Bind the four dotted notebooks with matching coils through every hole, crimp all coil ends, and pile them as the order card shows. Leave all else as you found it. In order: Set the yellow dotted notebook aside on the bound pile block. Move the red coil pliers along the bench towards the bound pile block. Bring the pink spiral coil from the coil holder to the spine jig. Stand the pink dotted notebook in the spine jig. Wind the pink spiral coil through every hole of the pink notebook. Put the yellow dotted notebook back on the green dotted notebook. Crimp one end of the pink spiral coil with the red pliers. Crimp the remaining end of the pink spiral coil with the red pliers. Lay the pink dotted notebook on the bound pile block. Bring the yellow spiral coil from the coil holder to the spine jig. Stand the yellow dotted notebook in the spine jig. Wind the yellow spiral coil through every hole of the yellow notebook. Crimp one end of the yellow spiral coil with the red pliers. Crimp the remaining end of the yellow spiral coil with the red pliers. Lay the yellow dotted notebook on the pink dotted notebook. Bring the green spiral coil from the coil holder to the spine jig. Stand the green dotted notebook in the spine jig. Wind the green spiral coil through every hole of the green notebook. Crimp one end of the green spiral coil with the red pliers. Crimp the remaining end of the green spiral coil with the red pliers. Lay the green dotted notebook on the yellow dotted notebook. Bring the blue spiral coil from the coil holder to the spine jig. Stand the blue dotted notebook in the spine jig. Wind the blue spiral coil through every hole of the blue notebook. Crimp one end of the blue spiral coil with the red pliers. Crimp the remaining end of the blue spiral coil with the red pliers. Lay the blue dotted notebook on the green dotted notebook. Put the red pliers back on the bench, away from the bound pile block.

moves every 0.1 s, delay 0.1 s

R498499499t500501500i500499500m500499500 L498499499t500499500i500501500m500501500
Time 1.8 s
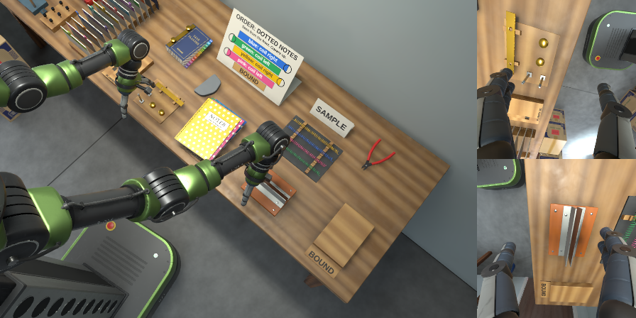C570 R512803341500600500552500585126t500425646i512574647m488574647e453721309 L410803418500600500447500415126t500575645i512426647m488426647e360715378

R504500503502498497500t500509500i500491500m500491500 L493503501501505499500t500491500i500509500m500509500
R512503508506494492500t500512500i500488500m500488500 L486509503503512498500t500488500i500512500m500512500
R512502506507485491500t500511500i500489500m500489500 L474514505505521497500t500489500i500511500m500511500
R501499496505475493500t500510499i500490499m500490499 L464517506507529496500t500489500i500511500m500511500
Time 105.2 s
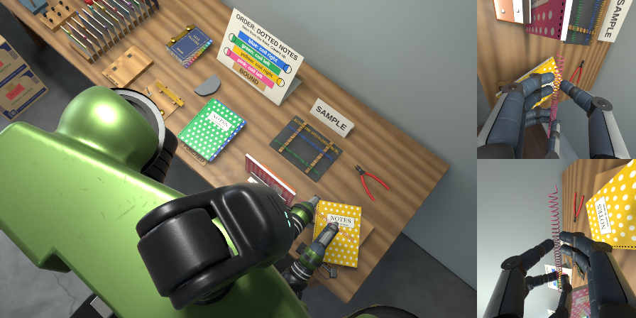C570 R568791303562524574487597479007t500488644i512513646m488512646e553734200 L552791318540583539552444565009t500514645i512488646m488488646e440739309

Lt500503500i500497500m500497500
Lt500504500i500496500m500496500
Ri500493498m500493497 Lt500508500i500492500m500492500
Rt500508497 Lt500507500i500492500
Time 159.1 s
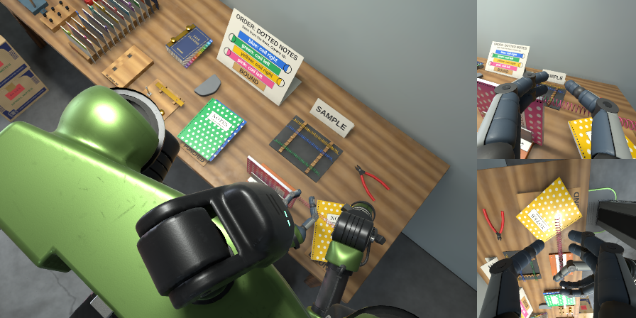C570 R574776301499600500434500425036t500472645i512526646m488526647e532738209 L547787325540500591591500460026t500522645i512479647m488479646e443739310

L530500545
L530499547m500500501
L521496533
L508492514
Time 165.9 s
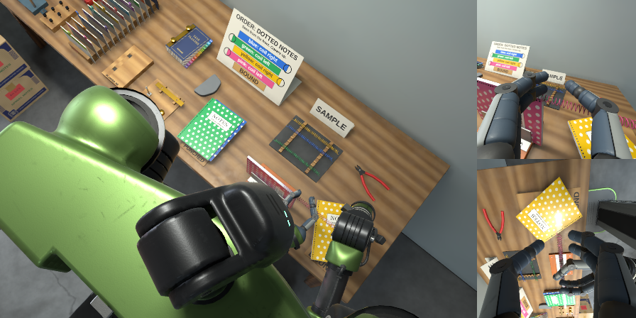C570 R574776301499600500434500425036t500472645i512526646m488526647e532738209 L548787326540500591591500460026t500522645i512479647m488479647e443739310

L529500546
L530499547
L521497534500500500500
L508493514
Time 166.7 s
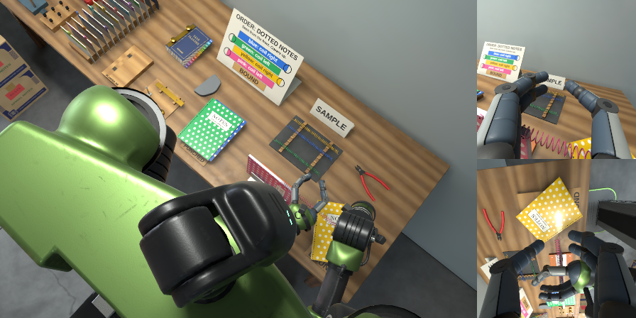C570 R574776302499600500434500425036t500472645i512526646m488526647e532738209 L553785332540501591591500460026t500522645i512479647m488479647e443740307

L477506467
L491507487
L509506513
L522502533
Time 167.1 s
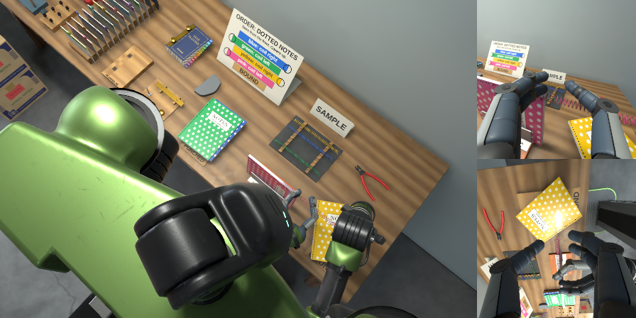C570 R574776301499600500434500425036t500472645i512526646m488526647e532738209 L548787326540500591591500460026t500522645i512479647m488479647e443739310

L529500545
L529499547
L520497534
L509493514
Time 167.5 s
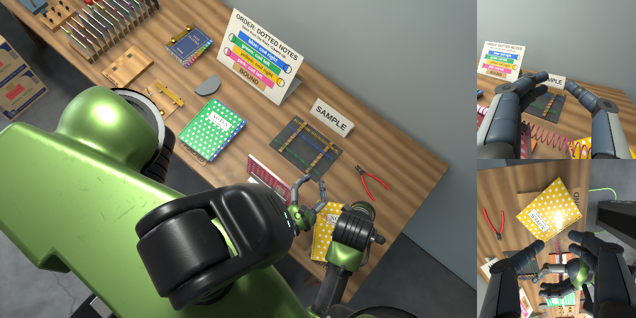C570 R574776301499600500434500425036t500472645i512526646m488526647e532738209 L557787340540500592592501460026t500522645i512479647m488479647e447740305

L491493487
L478495466
L468499453
L468501452
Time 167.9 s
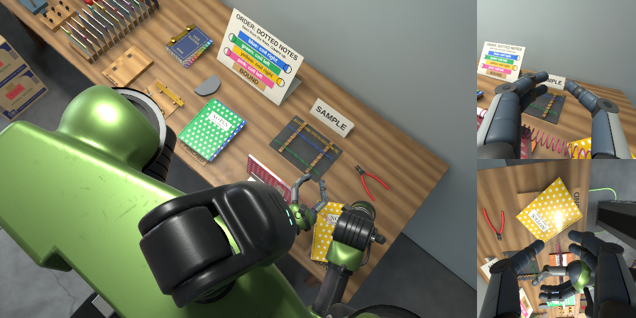C570 R574776302499600500434500425036t500472645i512526646m488526647e532738209 L553785333540501591591500460026t500522645i512479647m488479647e443740307

L477505467
L491507487
L508506513
L521503532
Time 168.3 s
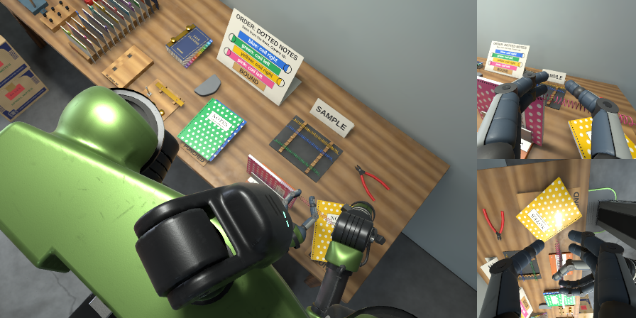C570 R574776301499600500434500425036t500472645i512526646m488526647e532738209 L548787326540500591591500460026t500522645i512479647m488479647e443739310

L529500545
L530499547
L521497534
L509493514
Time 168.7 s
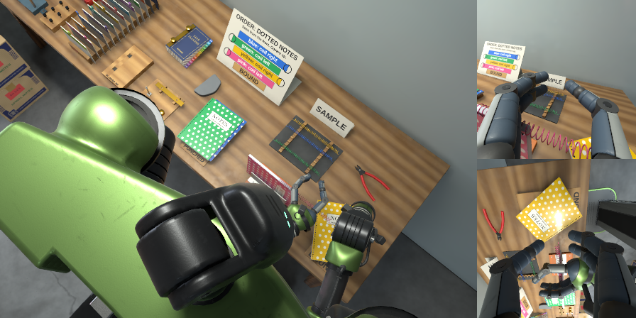C570 R574776301499600500434500425036t500472645i512526646m488526647e532738209 L557787340540500592592501460026t500522645i512479647m488479647e447740305

L491493487
L477494466
L468499453
L468502452
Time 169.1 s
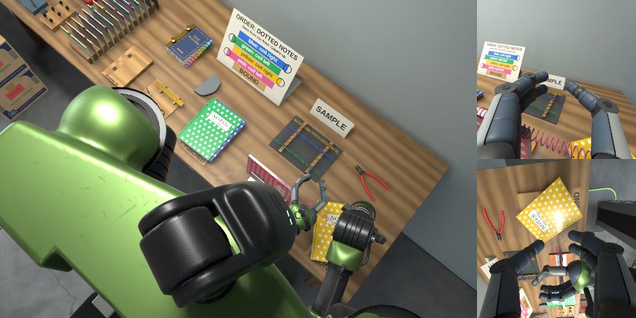C570 R574776302499600500434500425036t500472645i512526646m488526647e532738209 L553785333540501591591500460026t500522645i512479647m488479647e443740307

L477506467
L491507487
L508506513
L522502533
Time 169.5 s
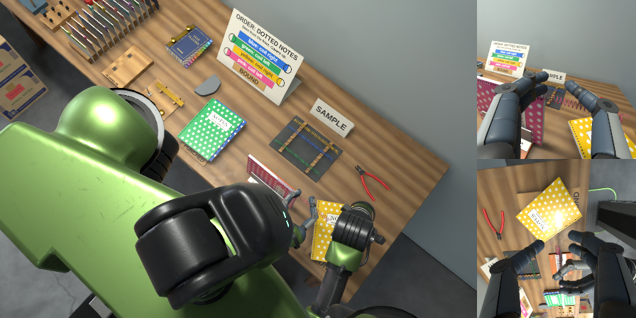C570 R574776301499600500434500425036t500472645i512526646m488526647e532738209 L548787326540500591591500460026t500522645i512479647m488479647e443739310

L530500545
L530499547
L521497534
L508493514
